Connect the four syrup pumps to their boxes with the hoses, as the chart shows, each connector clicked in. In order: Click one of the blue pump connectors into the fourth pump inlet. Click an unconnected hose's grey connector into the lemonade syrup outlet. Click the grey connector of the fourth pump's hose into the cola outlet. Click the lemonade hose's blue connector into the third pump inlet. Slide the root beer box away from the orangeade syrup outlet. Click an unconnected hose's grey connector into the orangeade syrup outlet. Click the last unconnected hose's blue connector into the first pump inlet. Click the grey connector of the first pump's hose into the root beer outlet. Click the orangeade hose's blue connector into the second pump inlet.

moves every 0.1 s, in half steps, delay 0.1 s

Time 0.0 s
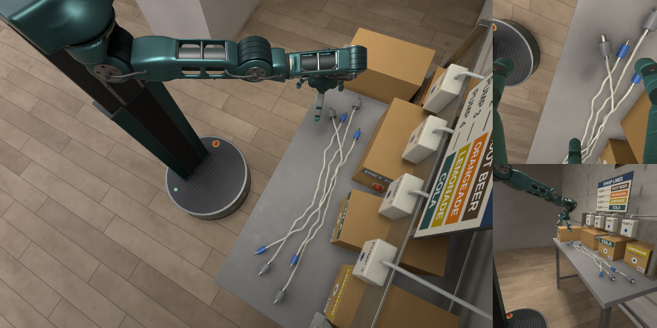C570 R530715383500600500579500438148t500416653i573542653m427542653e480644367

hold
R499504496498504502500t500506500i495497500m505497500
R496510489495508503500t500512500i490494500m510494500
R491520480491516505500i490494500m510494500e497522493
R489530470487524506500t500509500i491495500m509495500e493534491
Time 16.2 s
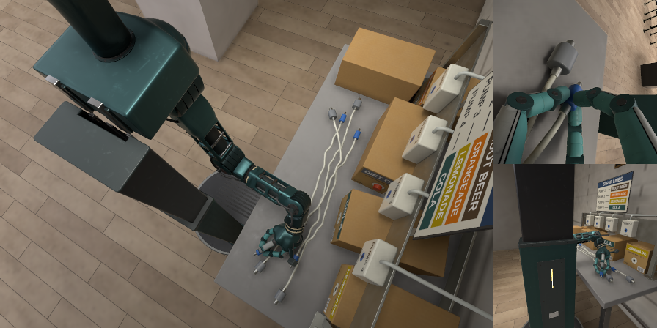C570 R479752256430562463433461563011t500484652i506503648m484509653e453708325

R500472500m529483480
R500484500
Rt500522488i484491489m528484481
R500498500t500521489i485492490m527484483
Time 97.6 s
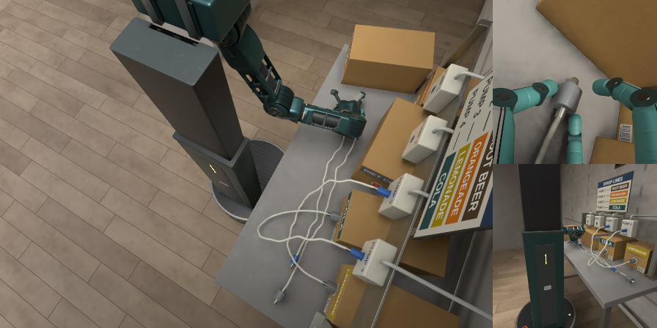C570 R575754398555553564583457464048t500468653i528516652m472516652e495703374

R502506502t500505500i496498500m504498500
R500504500t500505500i496498500m504498500
Rt500505500i496498500m504498500
R500502500t500505500i496498500m504498500
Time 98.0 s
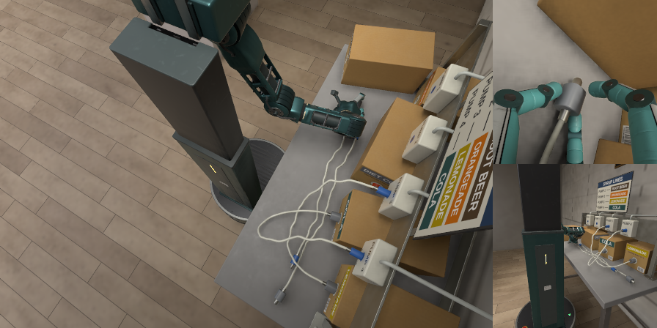C570 R575756399556553564583457464038t500474653i524514652m476514652e496703374

R500502500t500501500i496498500m499500500
R500502500i496498500
Rt500499499i496497500
Ri496497500
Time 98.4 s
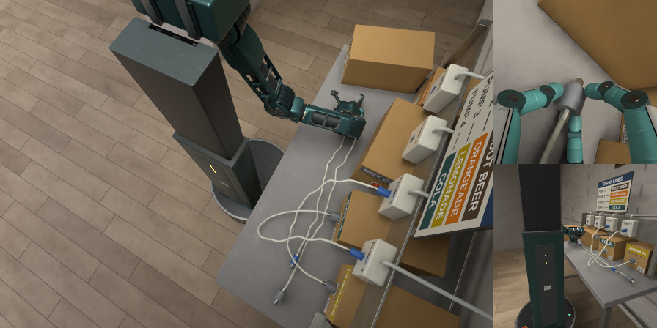C570 R575756399556553564583457464033t500475653i519511652m476514652e496703374

Ri496497500
Ri499500500
Rt500513495i484491491m515491493
Rt500526488i470483478m530483482
Rt500533480i461478465m539477470
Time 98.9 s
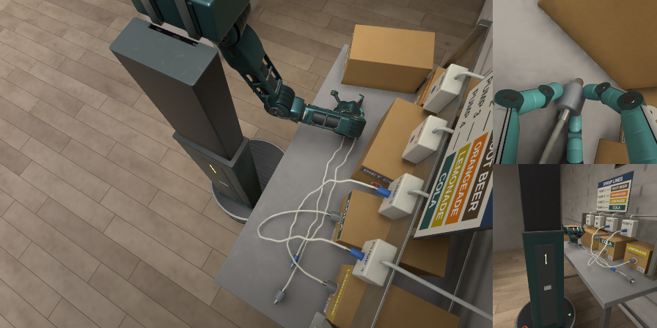C570 R575756399556553564583457463030t500476652i516510653m477513652e496703374

Ri463479468m537478472
Rm536479473
R500500500
R500494500
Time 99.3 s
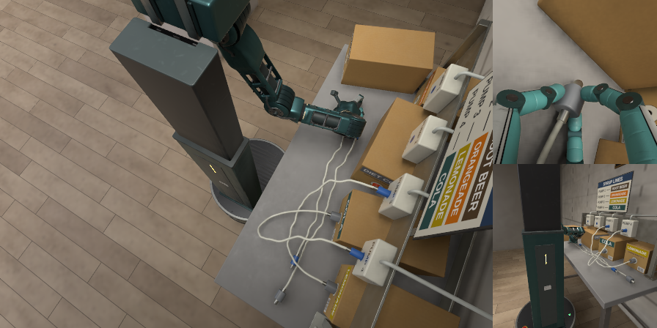C570 R575756399556553564583457463025t500477651i514508651m480512650e496703374

R500484500
R500474500t500526486i470482476m530483481
R500466500t500523489i474485481m526485485
R500462500
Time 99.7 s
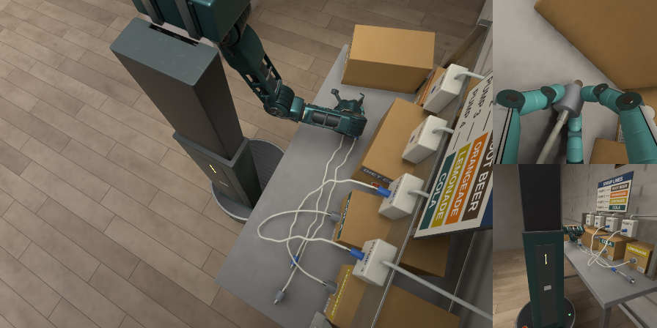C570 R575753399555553564583458463025t500477651i514508651m479512650e495703374

R500464500
R500472500
R500484500
Rt500525487i473484480m528484483
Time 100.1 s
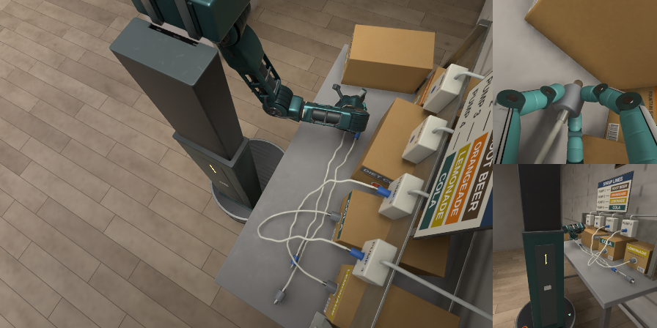C570 R575746399556553564583457464026t500477652i514508651m479512651e495704374

Rt500528484i469482475m531482479
Rt500531481i466480471m534480475
R499498504t500532480i465479469m536479473
R504490511501504496500i465479469
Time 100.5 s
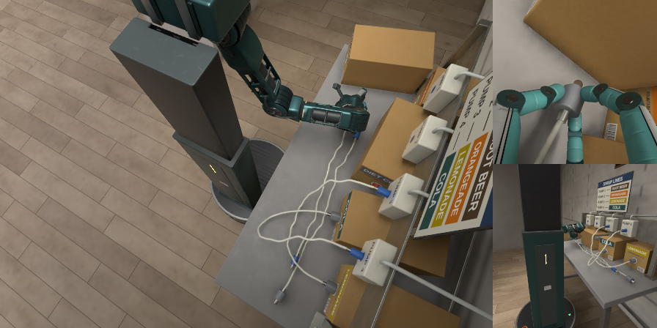C570 R575745399556553564583457463025t500477651i514508651m479512650e495704374

R509478520501510492500i465479469
R518452527504520488500
R524428530506526487500
R526410528512530490500
